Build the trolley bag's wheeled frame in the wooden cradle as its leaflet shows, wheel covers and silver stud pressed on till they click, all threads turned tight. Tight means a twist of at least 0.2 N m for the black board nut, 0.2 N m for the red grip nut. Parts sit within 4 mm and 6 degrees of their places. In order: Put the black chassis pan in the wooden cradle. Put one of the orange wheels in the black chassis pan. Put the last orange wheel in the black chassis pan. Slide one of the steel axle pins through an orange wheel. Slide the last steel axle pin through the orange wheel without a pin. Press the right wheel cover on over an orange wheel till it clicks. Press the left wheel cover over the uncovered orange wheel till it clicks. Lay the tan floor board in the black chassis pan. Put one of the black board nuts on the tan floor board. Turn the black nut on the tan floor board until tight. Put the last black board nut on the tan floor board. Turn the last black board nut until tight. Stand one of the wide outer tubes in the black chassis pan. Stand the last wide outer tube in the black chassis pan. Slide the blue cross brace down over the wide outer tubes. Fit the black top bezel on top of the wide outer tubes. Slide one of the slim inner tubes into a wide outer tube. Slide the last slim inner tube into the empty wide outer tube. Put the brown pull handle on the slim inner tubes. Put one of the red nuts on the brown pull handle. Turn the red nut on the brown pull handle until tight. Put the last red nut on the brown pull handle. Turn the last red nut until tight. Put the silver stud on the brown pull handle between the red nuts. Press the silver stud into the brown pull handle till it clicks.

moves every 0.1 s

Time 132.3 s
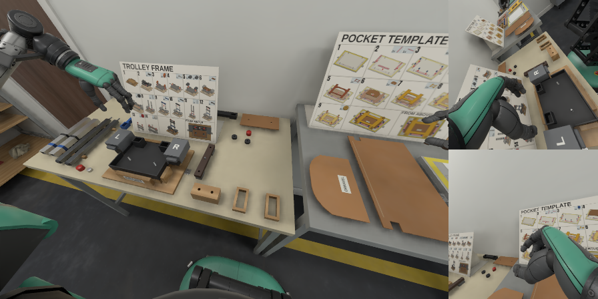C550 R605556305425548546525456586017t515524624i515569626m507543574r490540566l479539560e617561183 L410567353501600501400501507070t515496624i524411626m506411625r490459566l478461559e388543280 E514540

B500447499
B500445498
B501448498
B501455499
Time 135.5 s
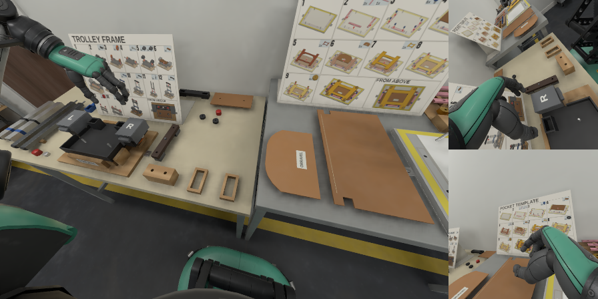C553 R603553298425547546525456586017t515524624i515569626m507543574r490540566l479539560e601585193 L411563347501600501400500503081t515501625i524405626m506405626r490459566l478461559e388551278 E514540

L543504514500483500500m500488500e497497497
L550504517501481499500t500505499e503504502
L552505518501480499500
L553504518501480499500t500501500
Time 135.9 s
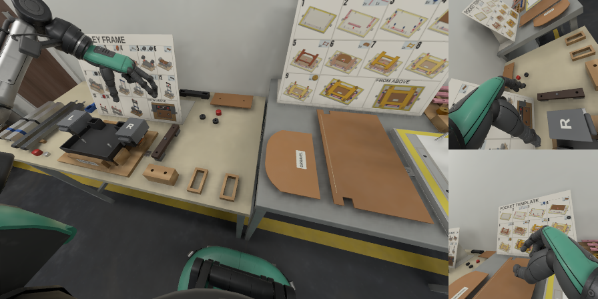C553 R603553298425547546525456586017t515524624i515569626m507543574r490540566l479539560e601585193 L429565354500600501402500478096t515512623i524394624m507393626r490459566l478461559e389551278 E514540

L553504517501480499500
R500500500 L553504517501480499500e519514516
L552504518501479499500
L551505519501479499500
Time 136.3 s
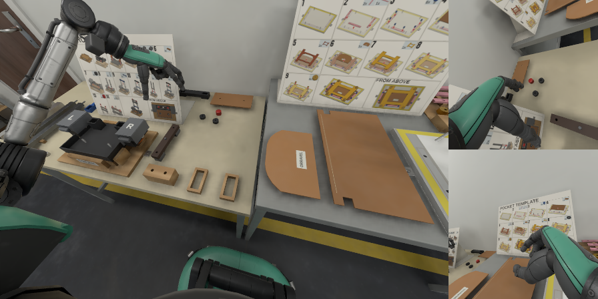C553 R603553298425547546525456586017t515524624i515569626m507543574r490540566l479539560e601585193 L449566361501600501412501452096t515512623i524394624m507393626r490459566l478461559e396556285 E514540

L550507520501480500500
L549510522501480500500
L547513526501480500500
L545516529501480500500
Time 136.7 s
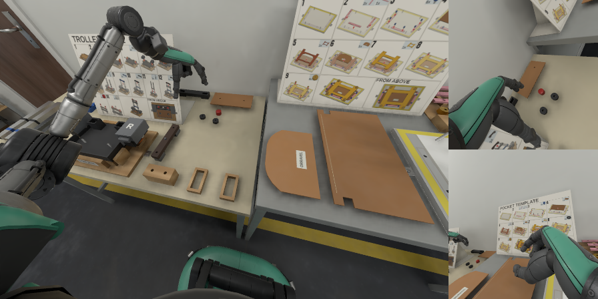C553 R603553298425547546525456586017t515524624i515569626m507543574r490540566l479539560e601585193 L469570370500600500429500430096t515512623i524394624m507393626r490459566l478461559e407559293 E514540

L543519531500480500500
L542521533501480500500
L542523534501480500500
L541523534501480500500
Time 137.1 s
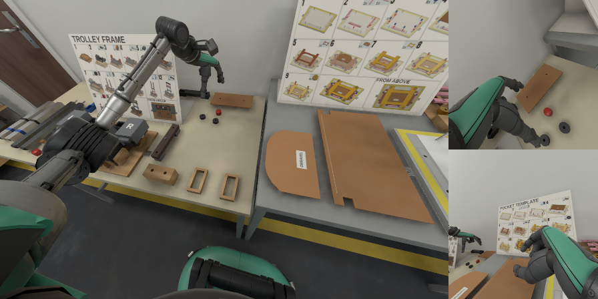C553 R603553298425547546525456586017t515524624i515569626m507543574r490540566l479539560e601585193 L485579383500600499450500413096t515512623i524394624m507393626r490459566l478461559e424560300 E514540

L540523533501480500500
L535520530501482500500
L528516525501485500500
L519510517501490501500
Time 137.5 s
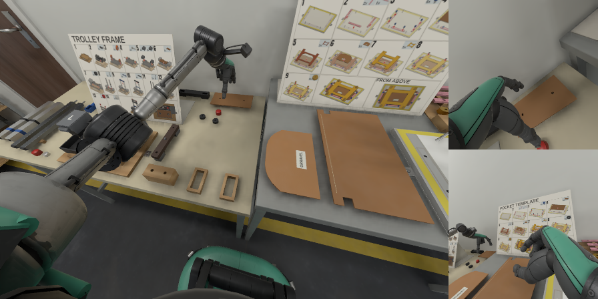C553 R603553298425547546525456586017t515524624i515569626m507543574r490540566l479539560e601585192 L499587395501600498473499404096t515512623i524394624m507393626r490459566l478461559e443557305 E514540

L509505508501495501500
hold
hold
hold
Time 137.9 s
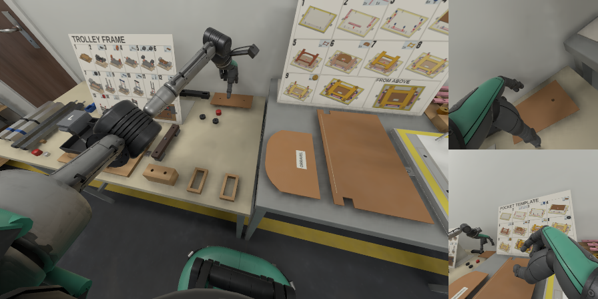C553 R603553298425547546525456586017t515524624i515569626m507543574r490540566l479539560e601585193 L502589397500600499477499403096t515512623i524394624m507393626r490459566l478461559e448556305 E514540

hold
hold
hold
L499500500
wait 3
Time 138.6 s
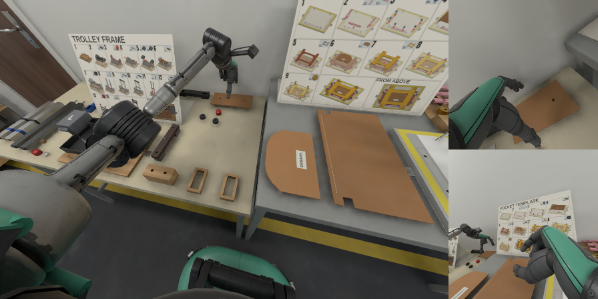C553 R603553298425547546525456586017t515524624i515569626m507543574r490540566l479539560e601585193 L502589397500600499477499403096t515512623i524394624m507393626r490459566l478461559e447556305 E514540

L500513502501500500500
L500525503
L500530502
L500524502
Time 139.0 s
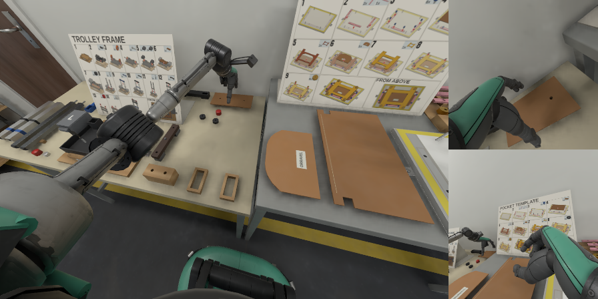C553 R603553298425547546525456586017t515524624i515569626m507543574r490540566l479539560e601585193 L501597398500600500477500403096t515512623i524394624m507393626r490459566l478461559e448559304 E514540

L500519501
L500516500
L500510499
hold
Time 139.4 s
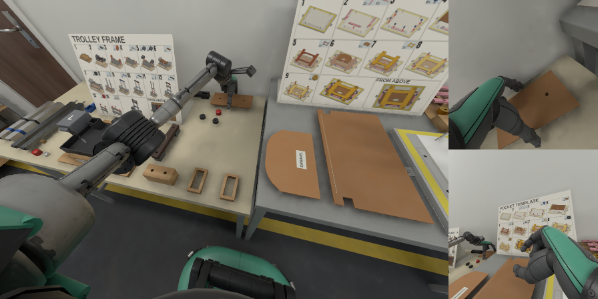C553 R603553298425547546525456586017t515524624i515569626m507543574r490540566l479539560e601585193 L501603398500600500477500403096t515512623i524394624m507393626r490459566l478461559e449561304 E514540

L500500500
hold
Lt500494502i500506501m500505500
hold
Lt500495501m500504500
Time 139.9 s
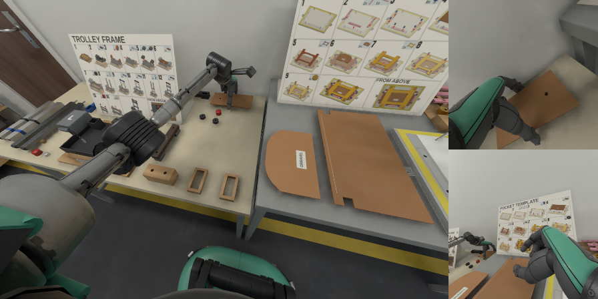C553 R603553298425547546525456586017t515524624i515569626m507543574r490540566l479539560e601585193 L501604398500600500477500403094t515508624i524400625m506397626r490459566l478461559e449561303 E514540

Lm499500500
Lt500492502i500504501m500503500r500500498l500500499
Lt500486503i499507502m500506501r500500497l501500497
Lt500484503i499509502m500507501r500500497
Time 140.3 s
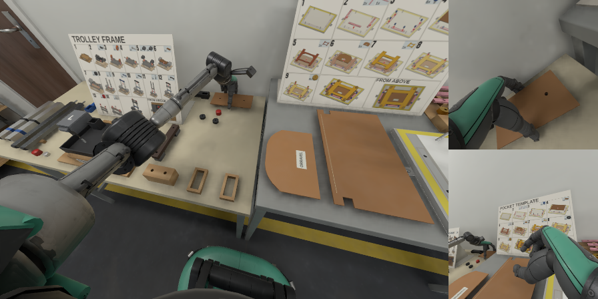C553 R603553298425547546525456586017t515524624i515569626m507543574r490540566l479539560e601585193 L502603398500600500477500403088t515503625i524401626m506400626r490459565l479461558e449561304 E514540

Lt501487502r500500497l501499497
Li500510501r500500497
Lm500506500r500500497l501499498
Lt500487502r500500497l500500498
Lt500488502i499508502m500504500l500500498
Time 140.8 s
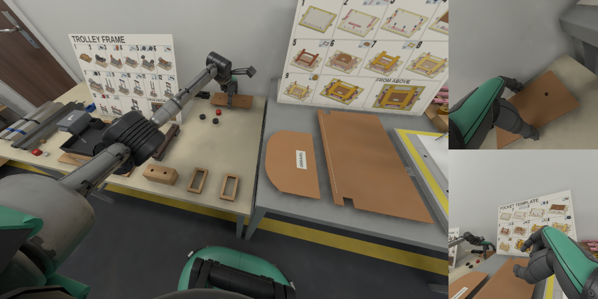C553 R603553298425547546525456586017t515524624i515569626m507543574r490540566l479539560e601585193 L501603398500600500477500403086t515503626i524402626m506401626r490459560l479460554e449561303 E514540

Lt501483502i499509502m500506500r500499497l500500498
Lt501482502i499510502l500499498
Li499511501m500507500r500499498
Ll500499499
L500497500r499499499l500499499
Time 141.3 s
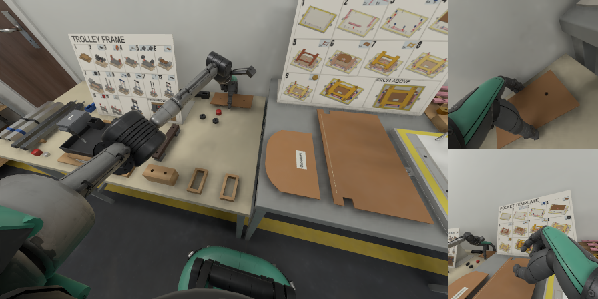C553 R603553298425547546525456586017t515524624i515569626m507543574r490540566l479539560e601585193 L501603398500600500477500403086t515502626i524402626m506401626r490458557l478459551e449561303 E514540

L500492500
L500486500
L500483499
L500481499
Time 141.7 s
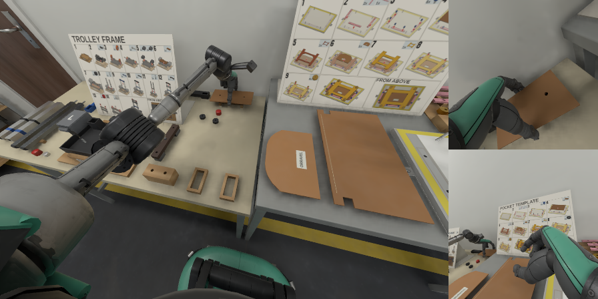C553 R603553298425547546525456586017t515524624i515569626m507543574r490540566l479539560e601585193 L502598398500600500477500403086t515503626i524402626m506402626r490458556l478458551e448560304 E514540

L500481500
L500484500
L500491500e497495502
Le497497501
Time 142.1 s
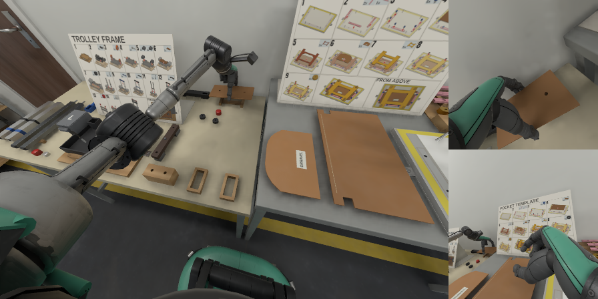C553 R603553298425547546525456586017t515524624i515569626m507543574r490540566l479539560e601585193 L502593398500600500477500403086t515503626i524402626m506402626r490458556l478458551e448557305 E514540

hold
hold
L492494487500497498500
L484488474499495497500
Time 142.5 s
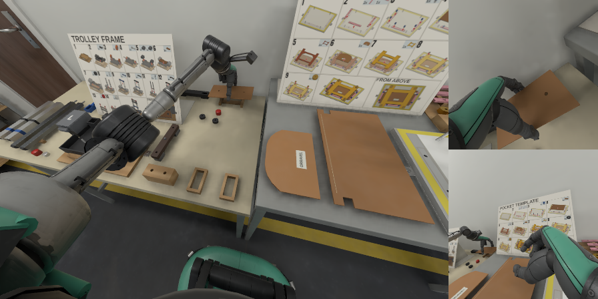C553 R603553298425547546525456586017t515524624i515569626m507543574r490540566l479539560e600585192 L500592395501600500479501402086t515502626i524402626m506402626r490458556l478458551e445558304 E514540

L475483462499492497500
L473480456498491496500
L471478452498491496500
L471478452497491496500e458507484
